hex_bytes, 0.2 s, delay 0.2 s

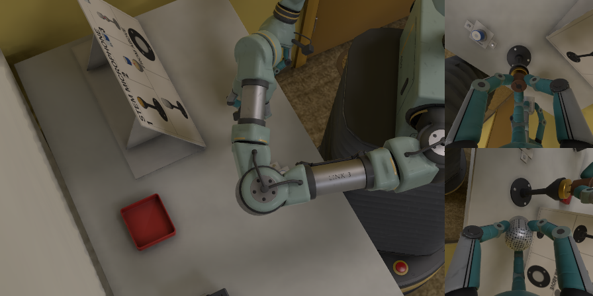R 111 1574 914, -33 77 -54, -88 -46 -12, 35, tips 0 -26 145, 22 13 146, -23 13 145. L 85 1518 791, 0 100 0, -99 0 -10, 20, tips 0 19 145, 16 -10 145, -15 -9 145. Base. Camera 1687, 1 91 41, 100 -1 0

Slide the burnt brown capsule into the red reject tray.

801803804800800800DAE8008008008008008008008008009689C3894800800800F69800800800800800800800800800800800800
